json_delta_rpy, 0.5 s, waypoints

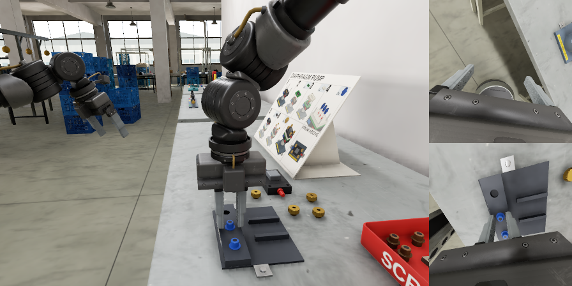R 332 -310 33, 0 0 -100, 64 -77 0, 24. L 426 157 111, 40 -11 -91, -3 -99 11, 110. Base. Camera -7 -512 298, 79 54 -29, 56 -83 -2

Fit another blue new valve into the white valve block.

{"right": {"position": {"x": 0.1, "y": -0.1, "z": -0.1}, "grip": 0.00}, "left": {"position": {"x": 0.0, "y": 0.0, "z": -0.1}}, "base": {"forward": -0.2, "left": 0.0, "turn_left": 0.0}}
